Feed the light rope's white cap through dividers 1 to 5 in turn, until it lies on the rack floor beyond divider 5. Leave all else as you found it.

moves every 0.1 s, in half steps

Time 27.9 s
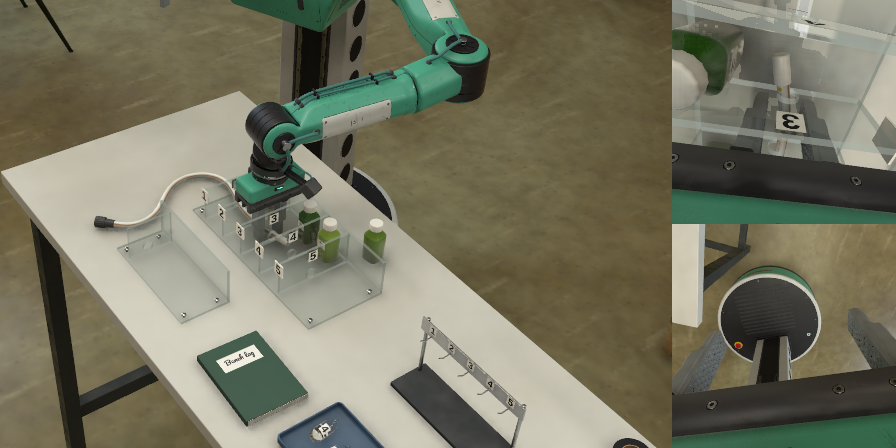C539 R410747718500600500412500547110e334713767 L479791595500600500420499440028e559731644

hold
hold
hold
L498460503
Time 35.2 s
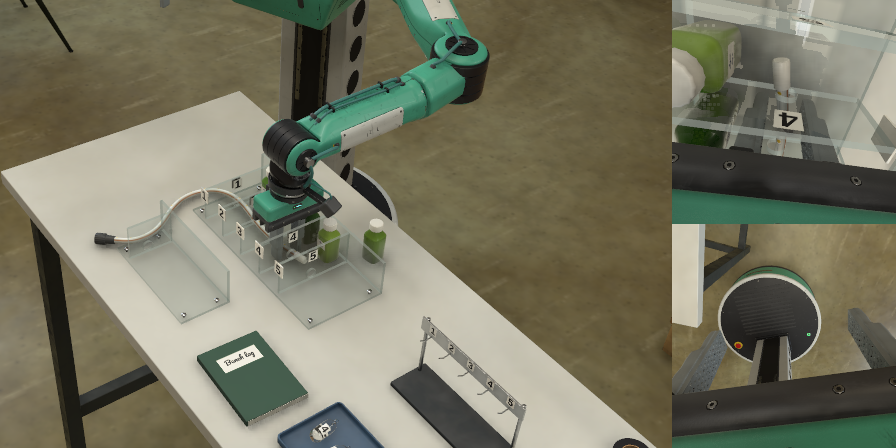C539 R410747718500600500412500547110e334713767 L486791584500600500419500441028e559732644

L493500512e496496500
L496498507
L500498504
hold
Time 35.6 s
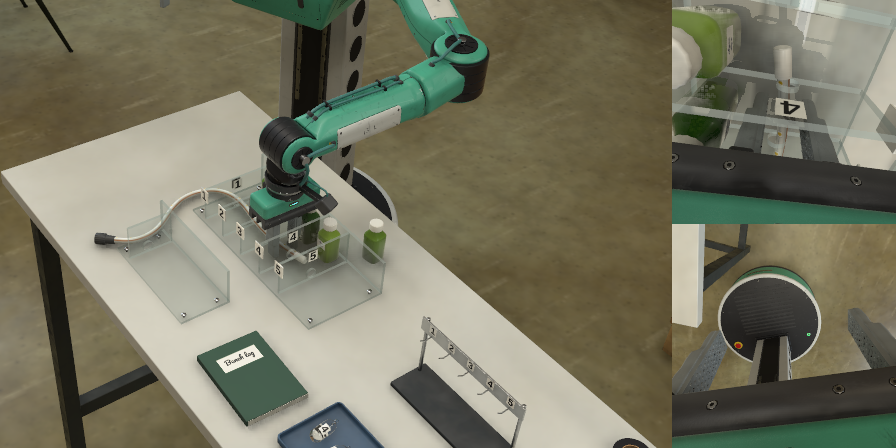C539 R410747718500600500412500547110e334713767 L485791586500600500419500441028e559731644

hold
L501498503500498500472
hold
hold
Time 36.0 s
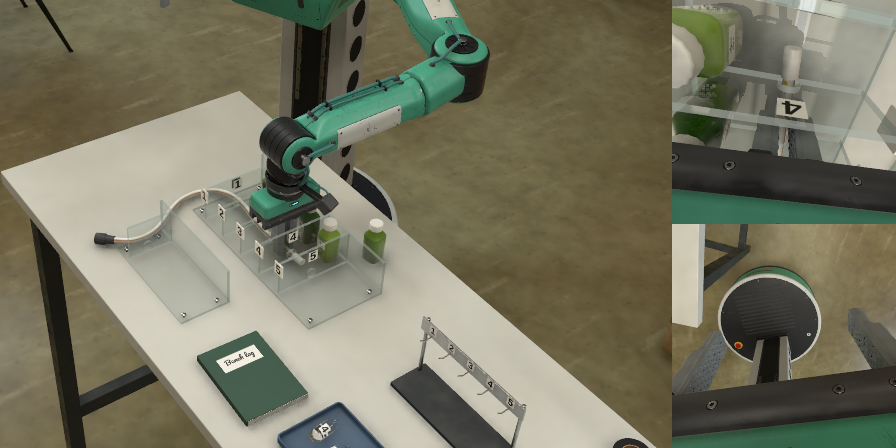C539 R410747718500600500412500547110e334713767 L485791586500600500420500440009e559731644

hold
L502498501
L506496494
L511496490
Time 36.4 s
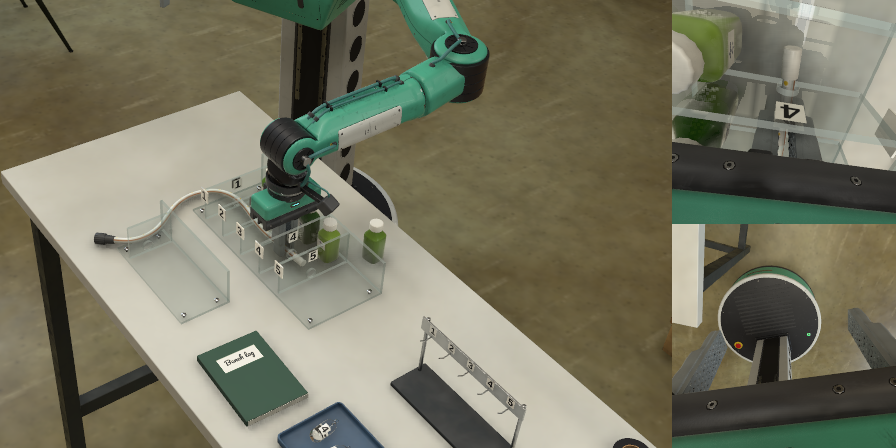C539 R410747718500600500412500547110e334713767 L486791585500600500420500440009e559731644

L510496492
L504496498499502502519
hold
L501498503500500500500
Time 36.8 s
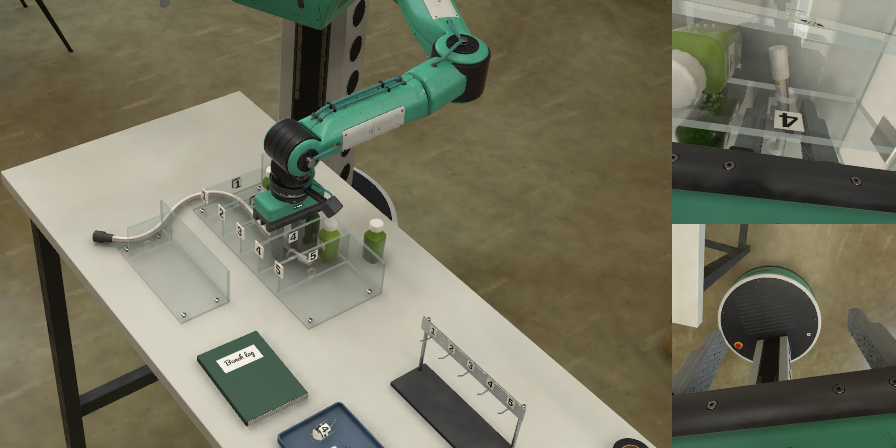C539 R410747718500600500412500547110e334713767 L487791584500600500420499440028e559731645

hold
hold
hold
L498460503
L499424506
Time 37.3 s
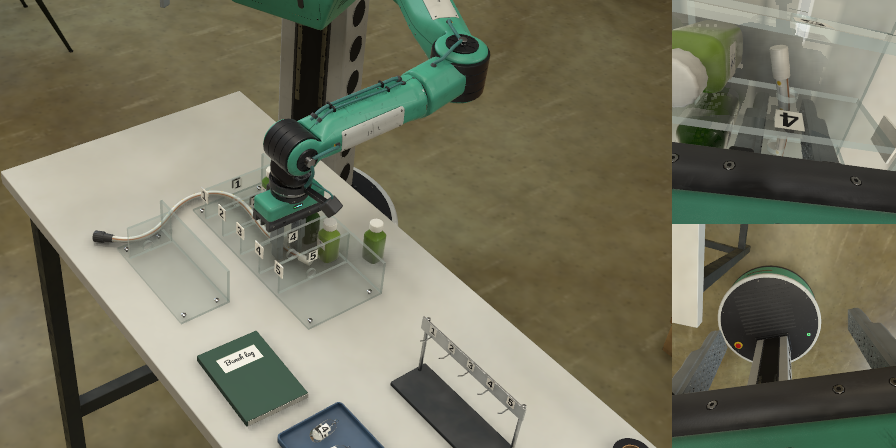C539 R410747718500600500412500547110e334713767 L487789584500600500420500440028e559730644

L500410504
L505424503
L514448492e494476499
L523472481e499480502
